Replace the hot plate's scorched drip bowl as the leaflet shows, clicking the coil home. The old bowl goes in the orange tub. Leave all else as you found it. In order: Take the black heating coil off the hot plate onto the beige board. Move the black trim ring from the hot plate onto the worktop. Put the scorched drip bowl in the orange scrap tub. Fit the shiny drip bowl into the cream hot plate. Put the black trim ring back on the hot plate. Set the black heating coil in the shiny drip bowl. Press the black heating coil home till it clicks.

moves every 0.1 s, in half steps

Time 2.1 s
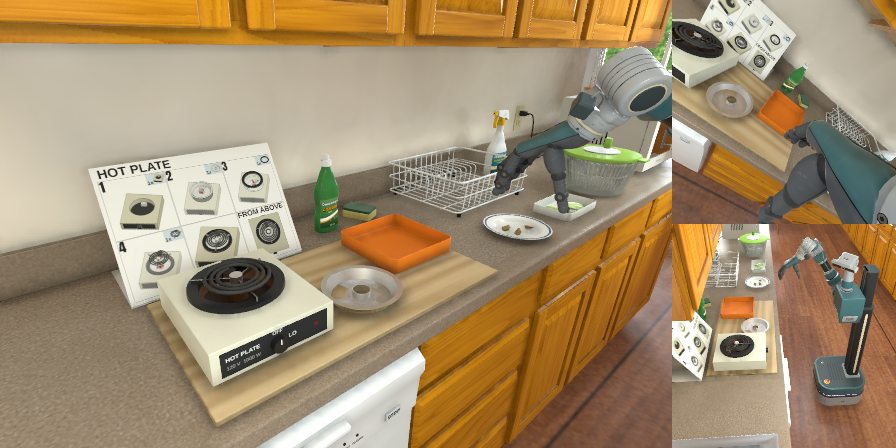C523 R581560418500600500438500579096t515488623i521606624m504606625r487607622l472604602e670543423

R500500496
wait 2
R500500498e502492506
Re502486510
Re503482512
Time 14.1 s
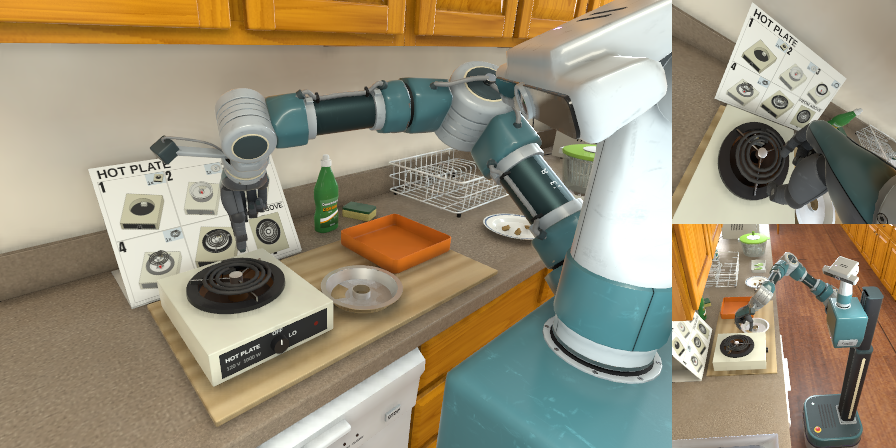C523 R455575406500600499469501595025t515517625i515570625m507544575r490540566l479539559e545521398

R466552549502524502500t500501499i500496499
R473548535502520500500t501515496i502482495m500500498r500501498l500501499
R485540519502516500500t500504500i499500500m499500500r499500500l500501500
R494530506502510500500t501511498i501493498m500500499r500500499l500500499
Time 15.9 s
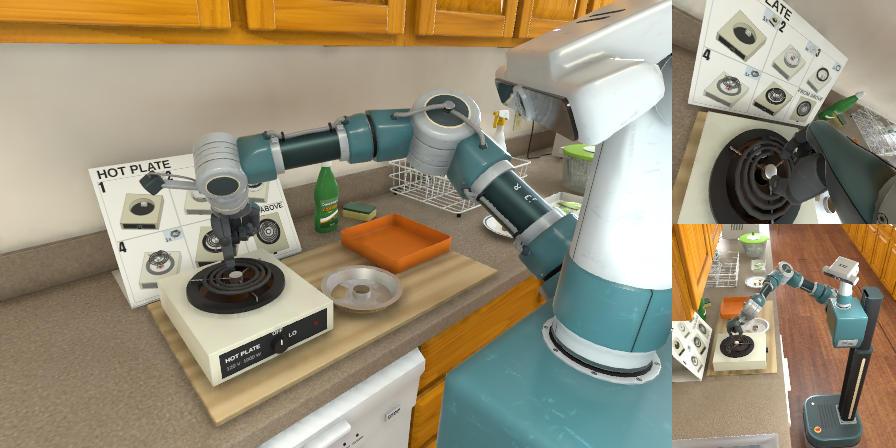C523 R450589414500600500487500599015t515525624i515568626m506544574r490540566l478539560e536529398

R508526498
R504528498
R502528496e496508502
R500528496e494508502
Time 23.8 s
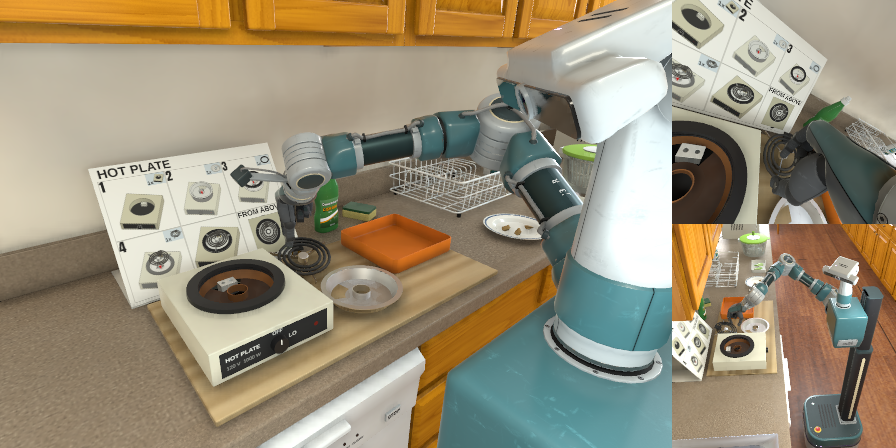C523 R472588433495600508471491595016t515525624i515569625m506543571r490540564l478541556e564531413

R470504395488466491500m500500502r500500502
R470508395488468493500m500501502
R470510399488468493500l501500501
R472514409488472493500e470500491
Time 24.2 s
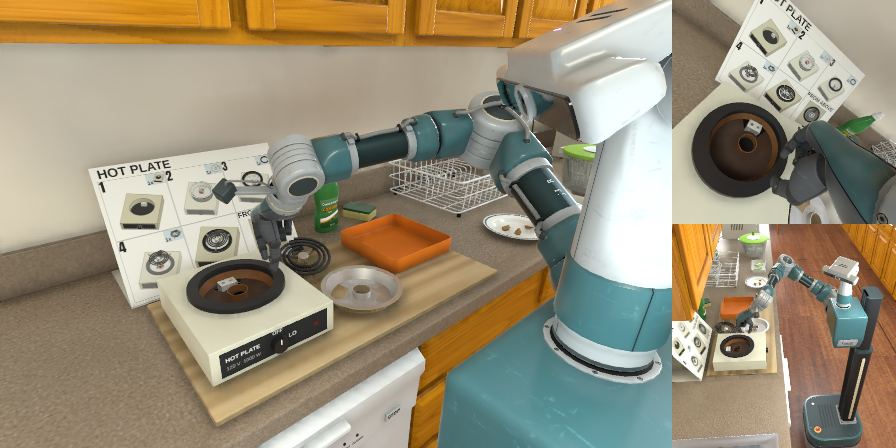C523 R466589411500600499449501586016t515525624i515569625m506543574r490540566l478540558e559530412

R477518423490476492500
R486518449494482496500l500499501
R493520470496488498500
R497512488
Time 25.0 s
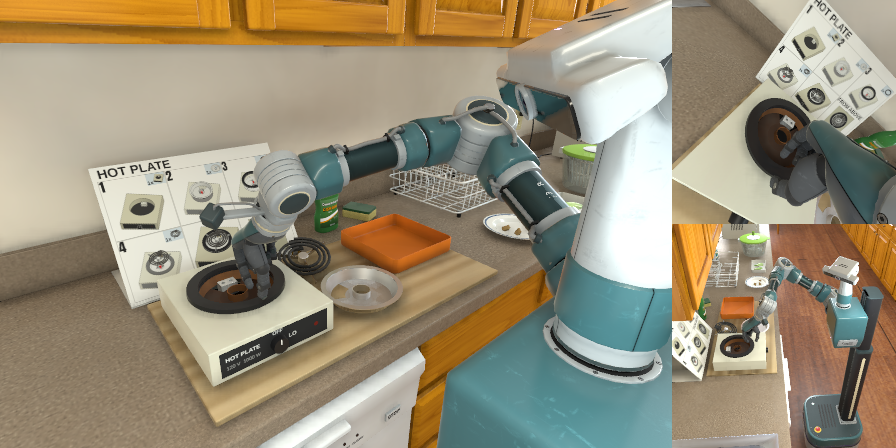C523 R463595398505600494437508578018t515523624i515570625m506544574r490540566l478539560e554532411

R500528496
R500526496
R500522496
R500514498
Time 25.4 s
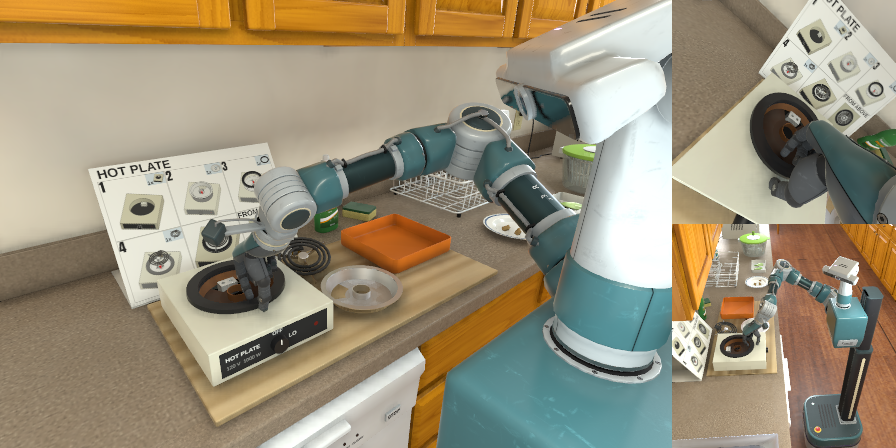C523 R463601398505600494437508577021t515522624i515571625m506544574r490540566l478539560e553535412

R500506498
hold
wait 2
Rt500505500i500495500
R498502498t499511500i500489500
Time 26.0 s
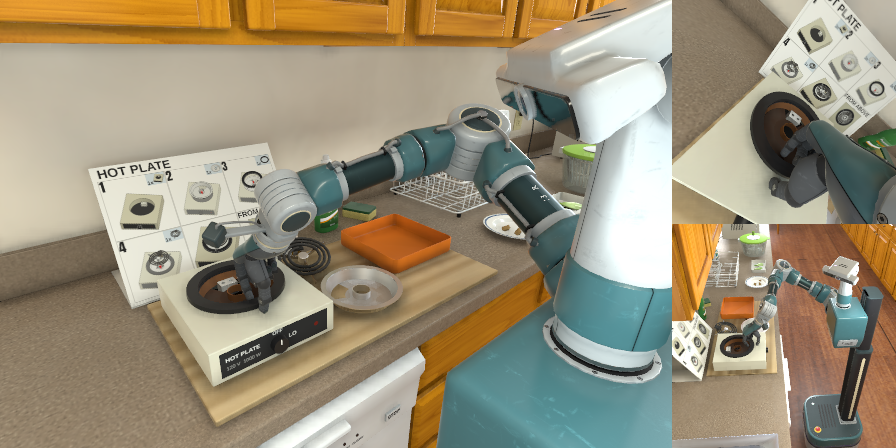C523 R463601398505600494437508578019t515523624i515571625m506544574r490540566l478539560e553535412

Ri500488500
R500502498t500511500
Rt500502500i500498499
Rt501507498i501492497m500500499r500501499l501500499
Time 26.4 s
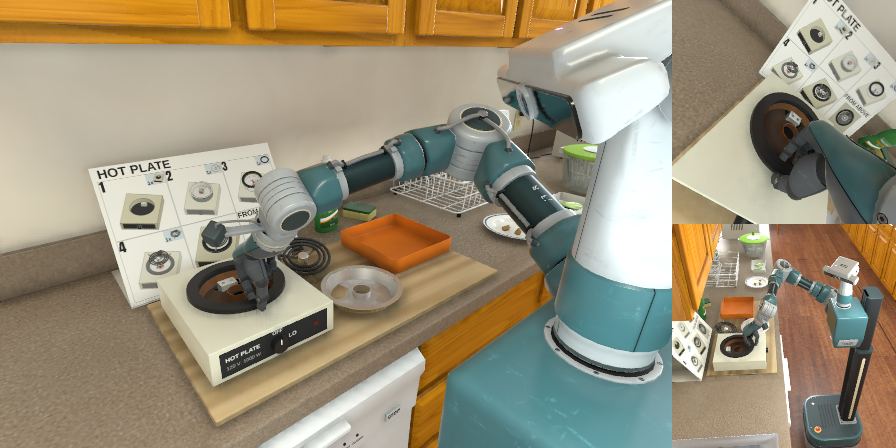C523 R463601398505600494437508577008t515529625i515562626m506544574r490540566l478539560e553535412

Rt502514495i503484494m500500497r500500497l501500497
Rt502519493i503481493
Rm500500497r500500497l501500497
Rt502520493i503482493m500500497r500500497l501500498
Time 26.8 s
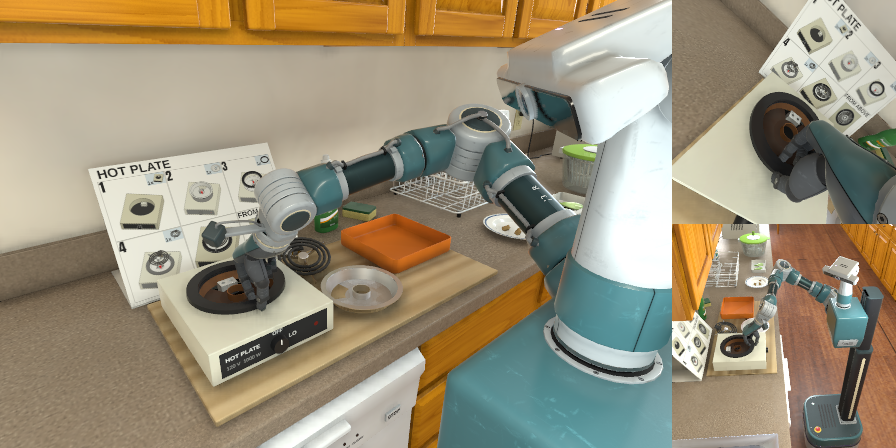C523 R463601398505600494437508578007t515530624i516560625m506544571r490540563l479539556e553535412

R500502496m500500497r500500497l500500498
R500496496504500502500m500500497r500500497l500500498
R500490496508500506500m500500497r500500497l500500498
R500480496508500506500
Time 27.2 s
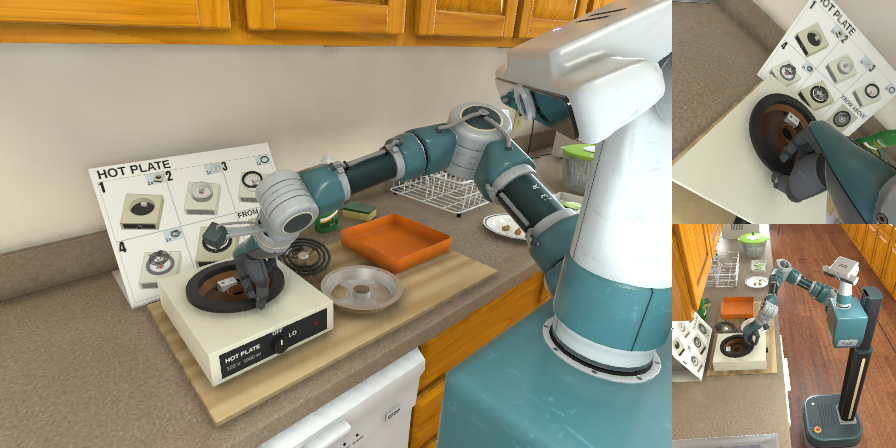C523 R462600398502600497437504578006t515531624i516560625m507544567r490540559l479539553e553534412

R498472492506498506500m500500497r500501498l500501498e504482492
R477472481504492504500e487484487
R455474466502484500500m500500497e465494481
R430480451500478500500t501518494i503481493r499501499l500501499e445502476
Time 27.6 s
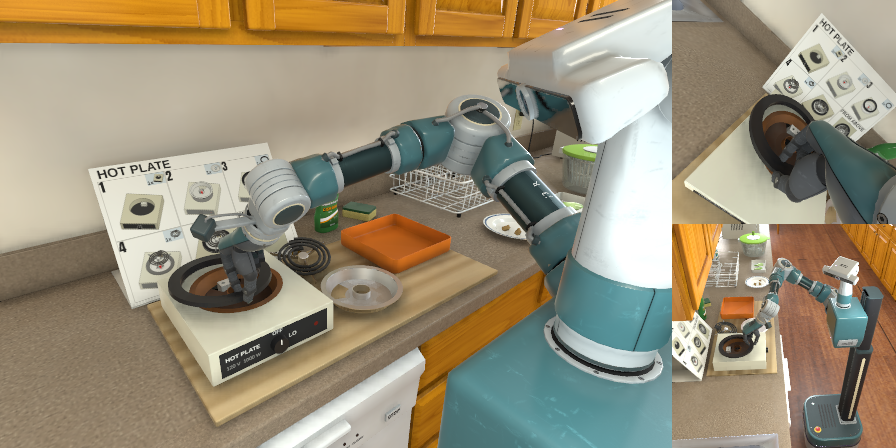C523 R456594394501600499431501573006t515531624i516560625m507544564r490540558l479540552e550531409

R415486442500476500500e433508471
R411490438500474500500e426512465
R409496436500474502500t502518494m500501499r500502499l500501499e426520463
R411506436500474502500e426528461
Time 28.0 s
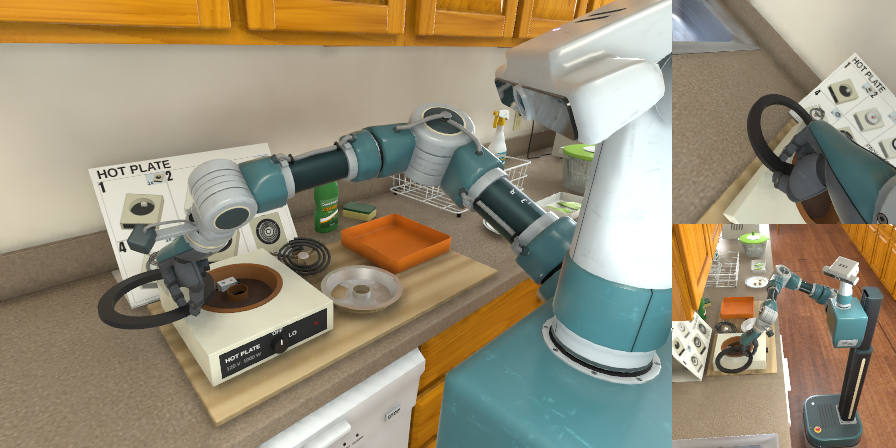C523 R437593381501600499419501558007t514531623i515561625m507545563r490542556l478542551e535534401

R413520440500472502500e425548467
R422544447500472502500e431582483
R434568457500474502500e440608493
R455582470500476502500e458610500
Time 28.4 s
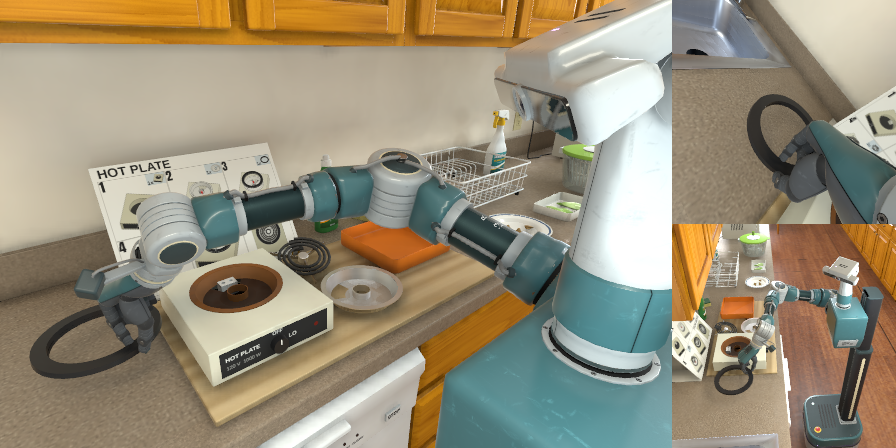C523 R421604370502600499409502541007t514531623i515561625m507545563r490543556l478542551e520549396

R475584481500478502500e480602509
R490570490500482502500e494574510
R498554494500488502500e500550508
R502540498500494502500e498530504
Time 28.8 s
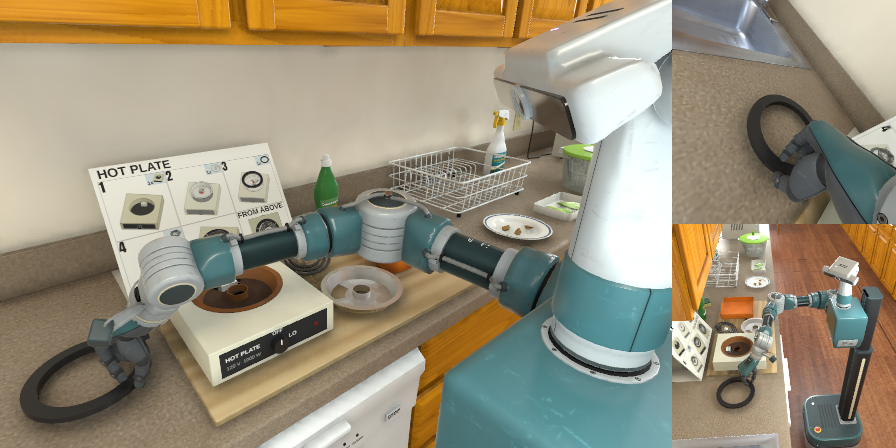C523 R419618368501600500405501530007t514531623i515561625m507545563r490543556l478542551e517565397

R502528500
R502514500
hold
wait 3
Rt504518495
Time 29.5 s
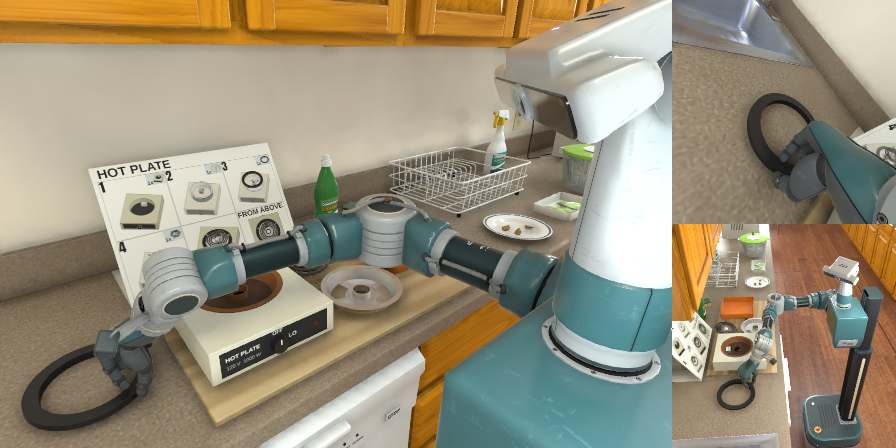C523 R419621368501600499405501530007t514531623i515561625m507545563r490543556l478542551e517567397

R502498500
hold
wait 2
R502502500t501509497i502490497
Rt499500500i500499500
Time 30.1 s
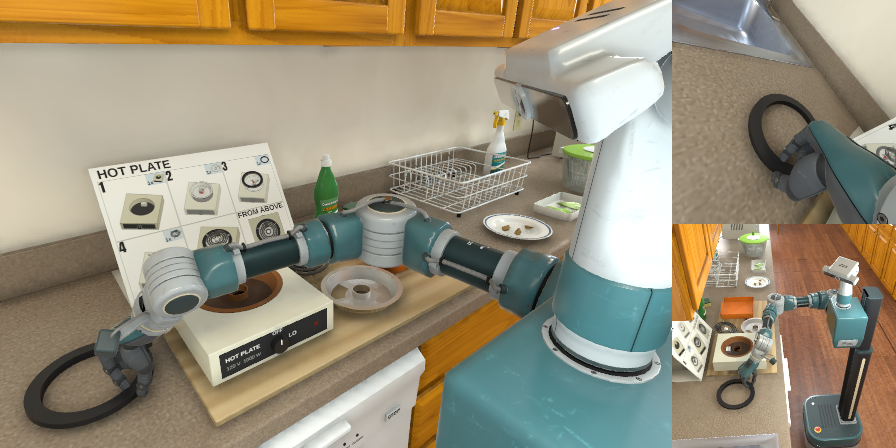C523 R419621369501600499405501530007t515531624i516561625m507545563r490543556l478542551e518567398

Rt500499500i500501500
R500498498t500499500i500501500
R502484498t501498500i500502500
R502468498500502500500t500498500i499503500
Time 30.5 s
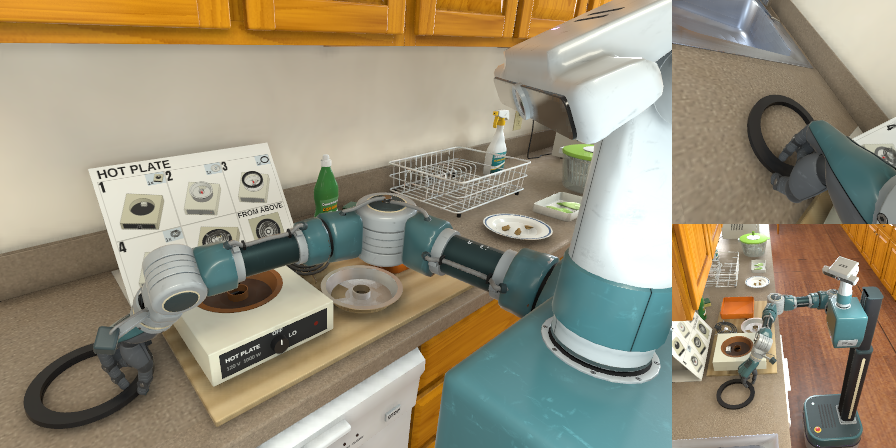C523 R419619369501600499405501530011t515528624i515563626m507545563r490543556l478542551e518567398

R504456500500512500500t500492500i499509500m500498503r500500503l500498503
R506452506502524500500t500487500i500514500m500499504r500499504
R513448513502532500500t500483500i500517500m500499508r500497505l501498506
R521448523500536500500t500482500i500517500r500498505l501500504e506460498
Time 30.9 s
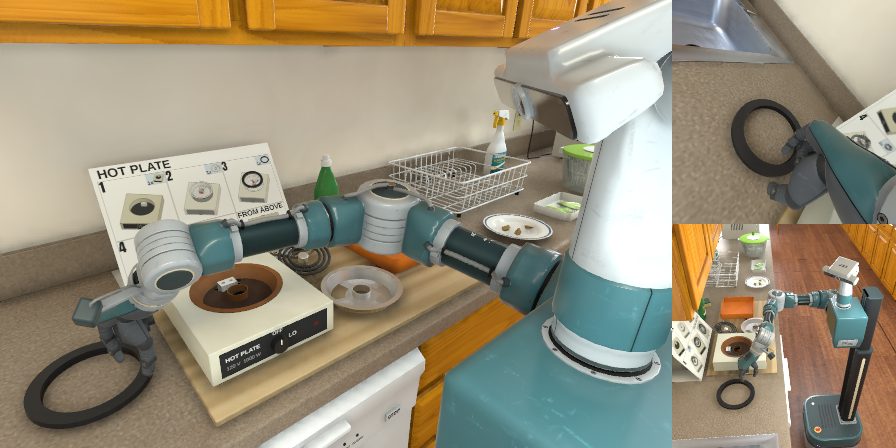C523 R421608371500600500412501547034t515513624i515580626m507544569r490541561l478540555e517561396

R527452533500538500500t500482500i500517499m499500506r500500504l501500502
R530458539500540500500t500486500i500514500m499500504r500501503l500500502
R532464543500540500500t500492500r500500502
R534470545502538500500i500503500r500500502l500500502
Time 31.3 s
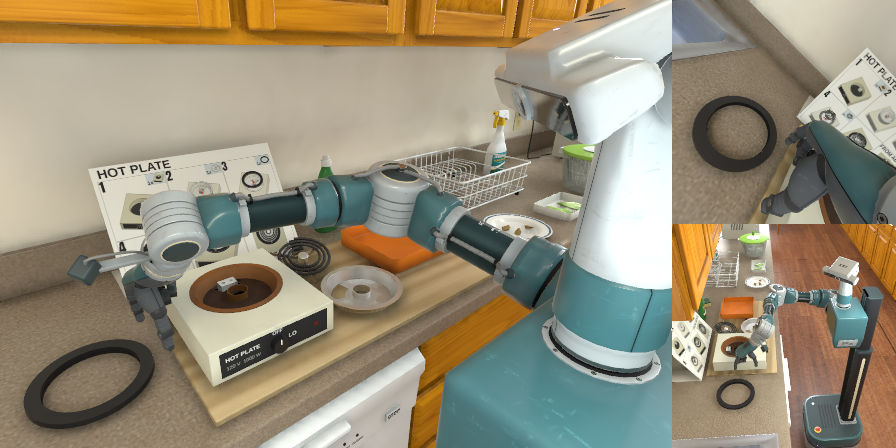C523 R427600380500600499429501570058t515497624i515597626m506544574r490541565l478540558e520554398

R536474547502538498500
R536478549500538498500r500500501
R536480549500538500500l501499501e514482507
R536482549502538500500
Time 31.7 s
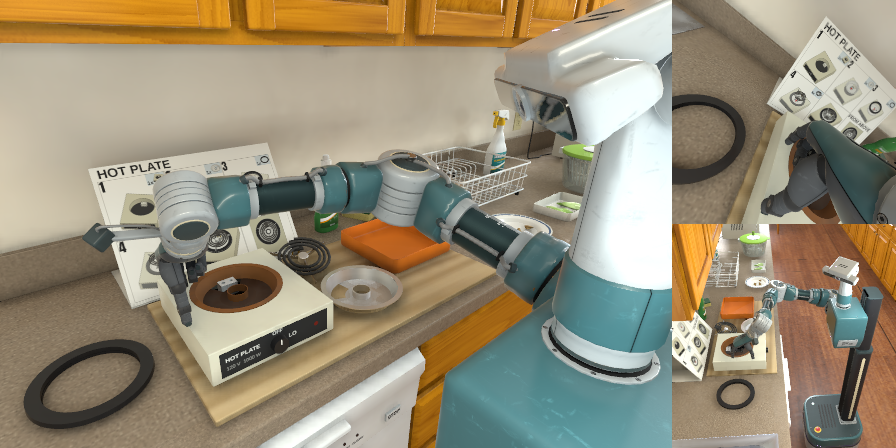C523 R434596391500600499452501587058t515497624i515596626m506544574r490541566l479539559e524550400

R538484548502538500500
R538486548500538500500
R538488550500538498500
R536490551500538498500
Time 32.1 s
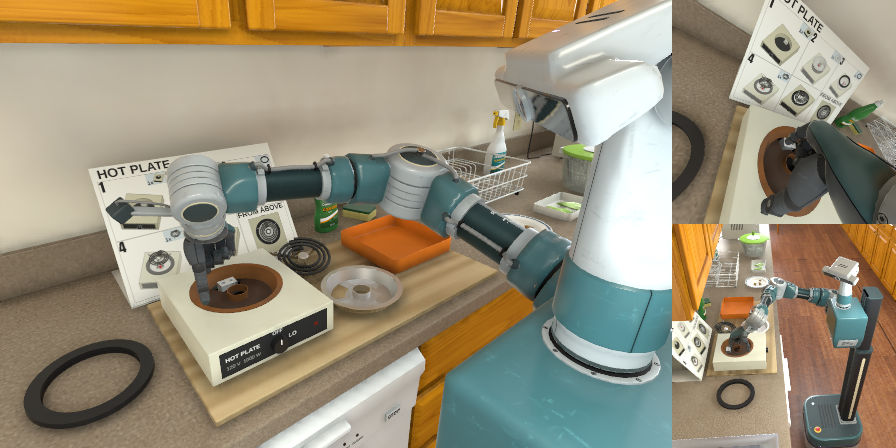C523 R442593402500600499478501598058t515497624i515596626m506544574r490541566l479539560e527548402

R536494549502538500500
R536500549502538500500e510496508
R532508543500534498500
R525514533500528498500
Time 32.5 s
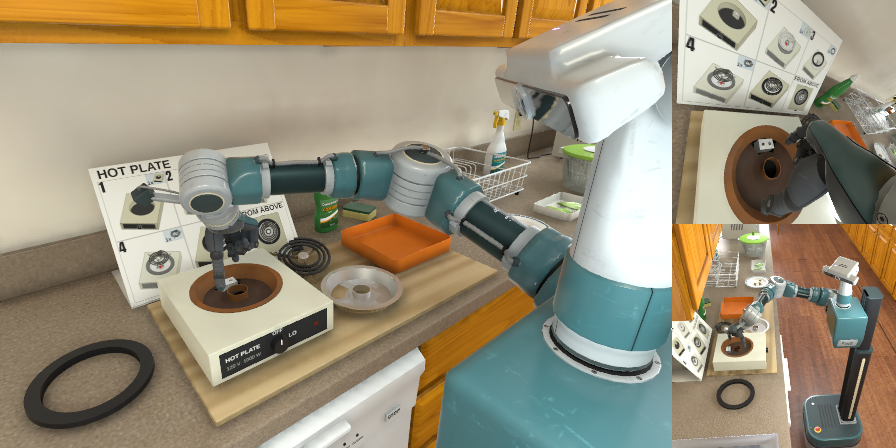C523 R449593412500600499504501600058t515497624i515596626m506544574r490541566l479539560e529548404

R515520517502520500500
R508520506502514500500
R502512500
R500504498
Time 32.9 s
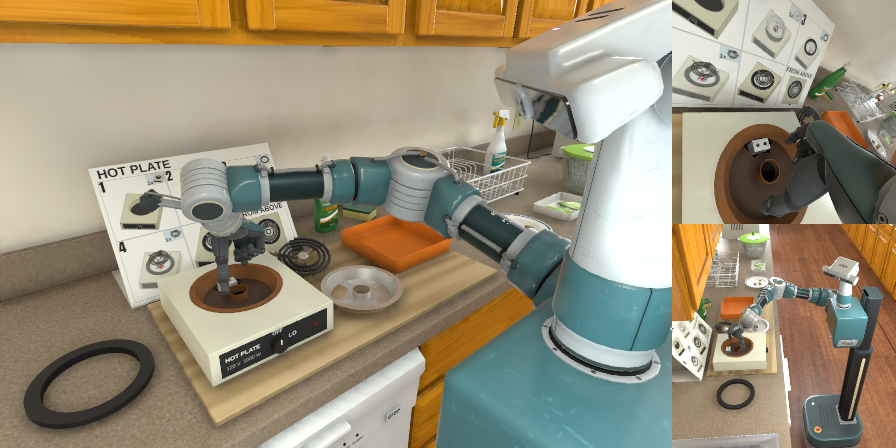C523 R450597414500600500513500599058t515497624i515596626m506544574r490541566l479539560e529550405

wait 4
R500498496
hold
R500498496
hold
hold
R500514498500502500500t500505500i500495500
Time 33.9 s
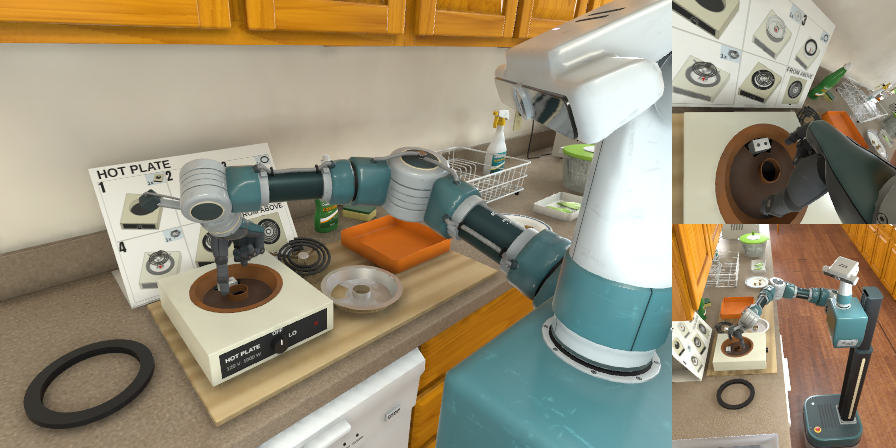C523 R450597414500600500513500599058t515497624i515596626m506544574r490541566l479539560e529550405

R500528498t500511500i500490500
R500536496t500511500i500489500
R500534496t500511500i500490500
R500526498t500511500i500489500
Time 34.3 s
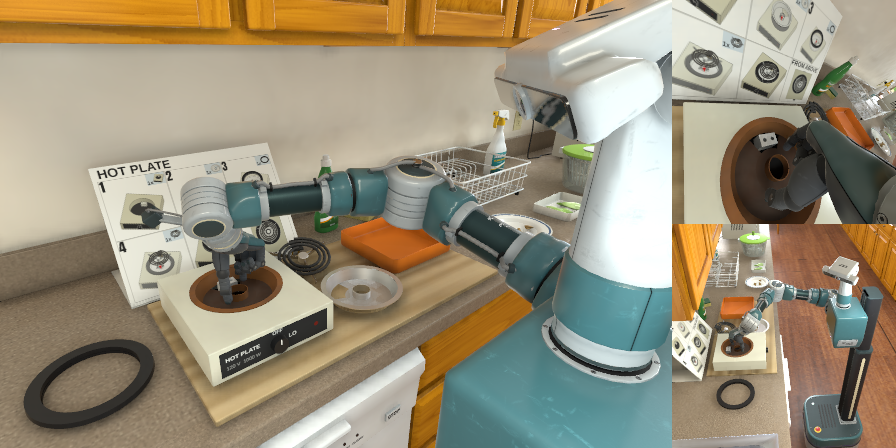C523 R450604414500600500513500599038t515510625i515583626m506544574r490541566l479539560e528554405

R500516498t500510500i500489500
Rt500509500i500488500
Rt500509500i500488500
Rt500509500i500497500
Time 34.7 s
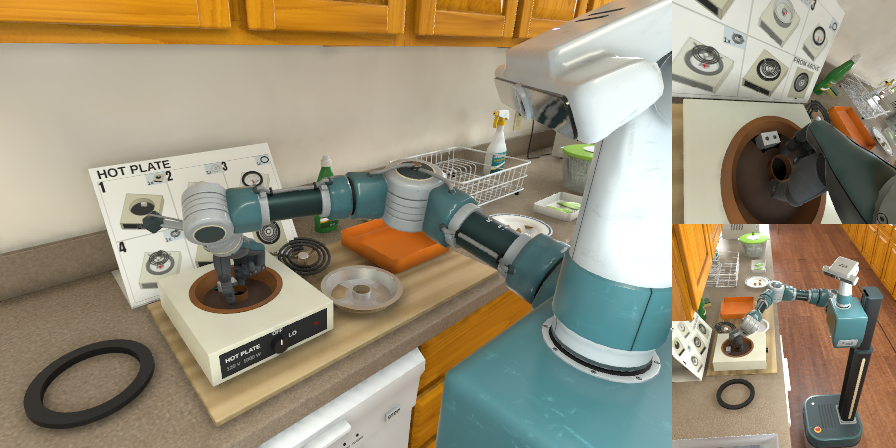C523 R450606414500600500513500599022t515521625i515571626m506544574r490541566l479539560e528555406

Rt500501499i500496499
Rt500505498i501490497m500500498r500500498l500501498
R502500498500502500500t501510497i502484496m500500497r500500497l500500497
Rt501513497
Rt501514498i502485497m500500497r500500497l501500497
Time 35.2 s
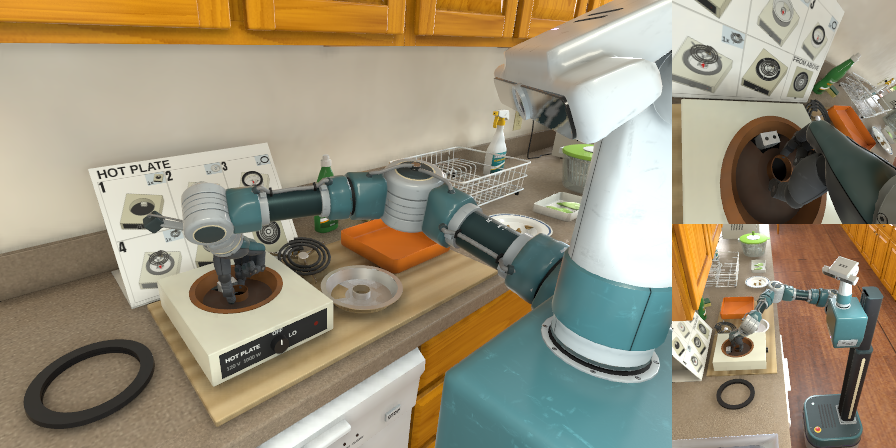C523 R450606414500600500514500599021t515521624i515569625m506544571r490541563l479539557e528555406

Rm500500497r500500497
Rm500500497l501501498
R500492496m500500497r500500497l500500498
R500478496
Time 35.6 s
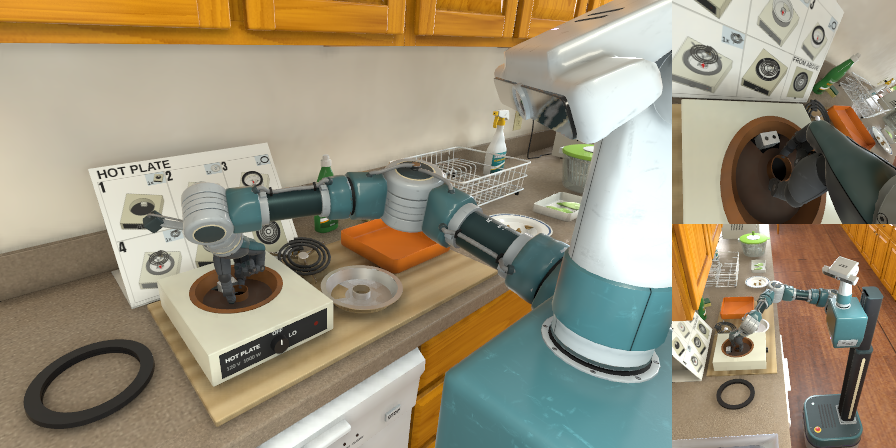C523 R450605414500600500514500599020t515521624i515570626m506544568r490540560l479540554e528555406

R504464500t501513497m500500497r500501497l500500498
R512458507e512474501
R531464523500498500500m500500497r500501498l500501499
R554476542
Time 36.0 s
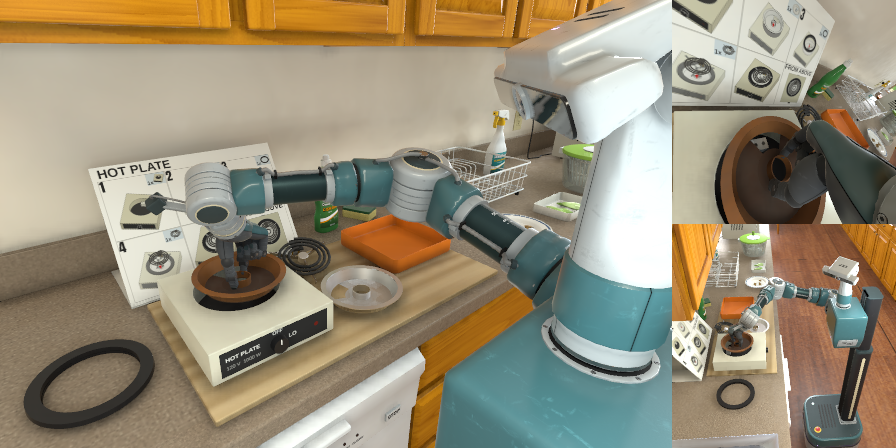C523 R453598416500600500513500599021t515521624i515569626m506544564r490541558l479540552e532550407

R573486559500496500500
R581490567t501514497m500501499r499501499l500501499
R583494567500498500500e590498540
R581496567500496500500e590500534
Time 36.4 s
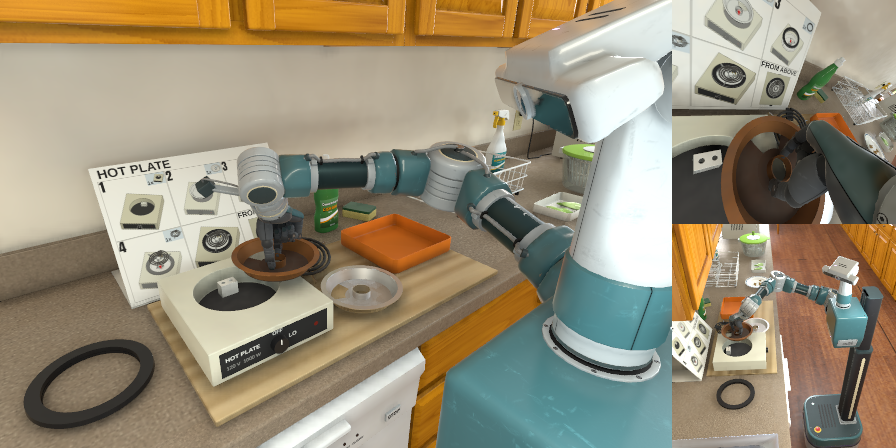C523 R469596431500600500511500599021t515521624i515569626m506545563r490542556l478541551e549550417

R581496567e587502528
R583498567500498498500e589508524
R583498567500498500500e587508518
R581500567500496500500e585506512
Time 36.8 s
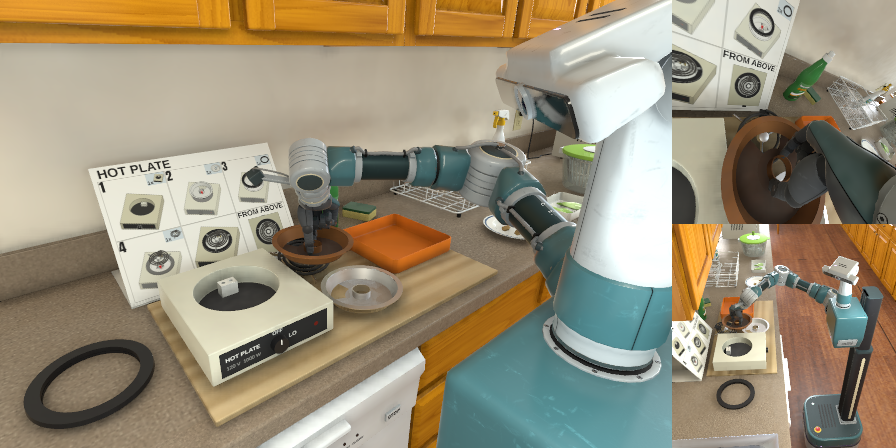C523 R487596446500600500509500600021t515521624i515569626m506545563r490542556l478541551e568551422

R581498567
R581498567500498500500
R583502567500496500500
R583502567
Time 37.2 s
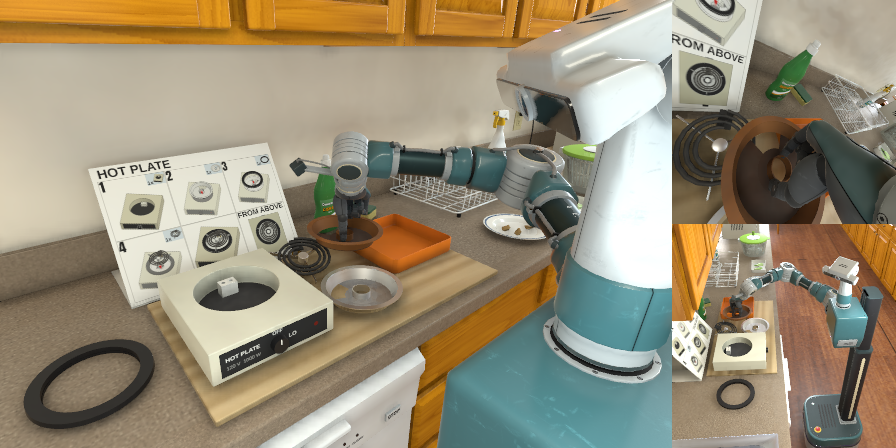C523 R504596461500600499506501600021t515521624i515569626m506545563r490542556l478541551e585553424

R583502567502498500500e568514495
R581504565502496500500e566510491
R581506565e562512489
R581510565500498500500
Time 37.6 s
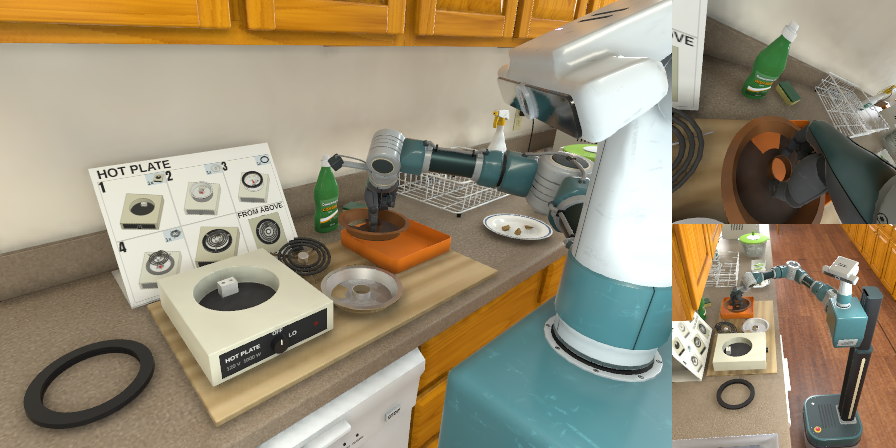C523 R522598476500600500504500600021t515521624i515569626m506545563r490542556l478541551e600556422

R573514561500498500500
R562518551
R546522536502498500500
R527526519
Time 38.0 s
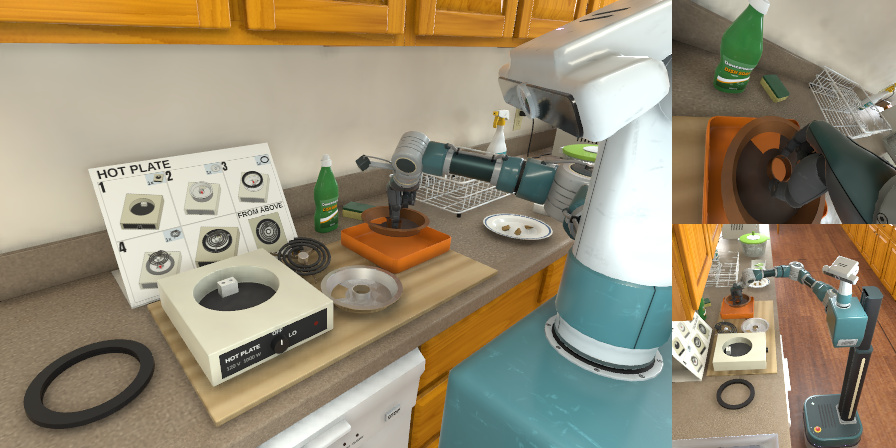C523 R536602488500600499502501600021t515521624i515569626m506545563r490542556l478541551e607560421

R512518507
R504508500
hold
hold
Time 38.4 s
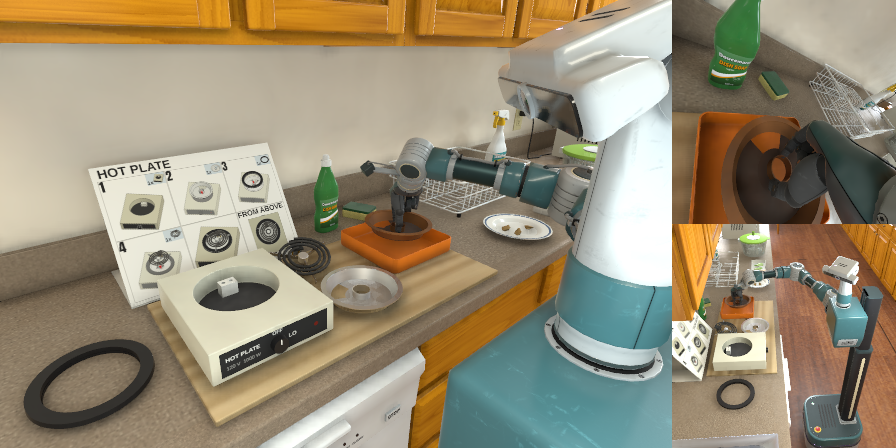C523 R537605489500600500502500600021t515521624i515569626m506545563r490542556l478541551e608561421

hold
R492510498500500496500
R486524501502502494500
R486538501502502494500
R494540500t502514497r500501499l500501500e490508504
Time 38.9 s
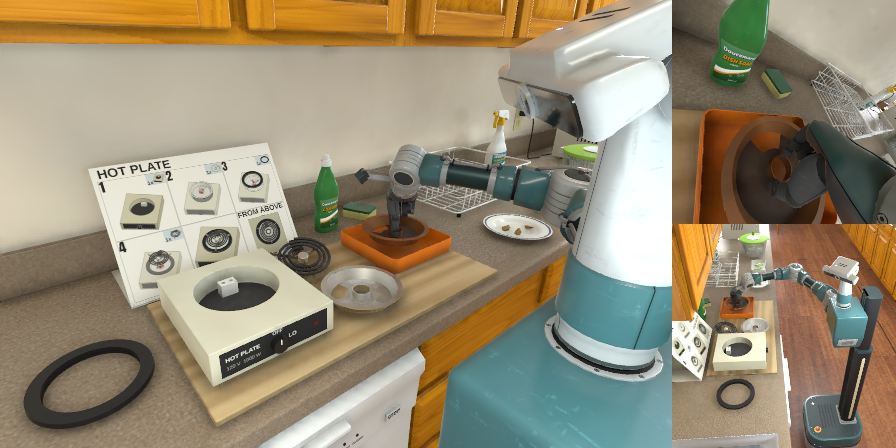C523 R535610490503600501503499600021t515521624i515569626m506545563r490542556l478541551e605563422

R500538498e496506502
R500530496
R500518496
hold
